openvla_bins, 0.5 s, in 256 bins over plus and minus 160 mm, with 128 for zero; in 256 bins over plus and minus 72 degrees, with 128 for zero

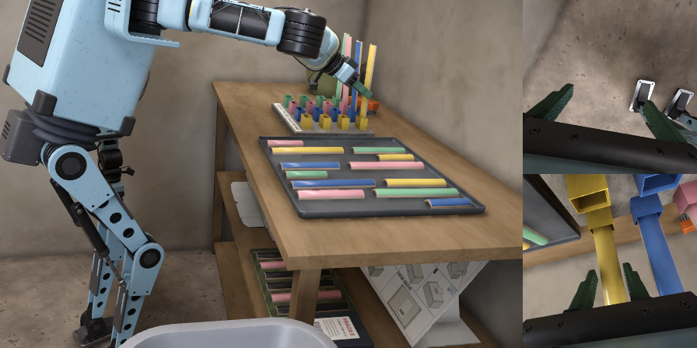R 306 -244 1472, 75 53 40, -19 -41 89, 41. L -565 134 1899, -7 92 39, 61 35 -71, 110. Base. Camera 1287, 7 -92 -39

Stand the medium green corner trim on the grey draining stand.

101 129 102 142 141 137 95 128 128 128 128 128 128 255 128 128 128
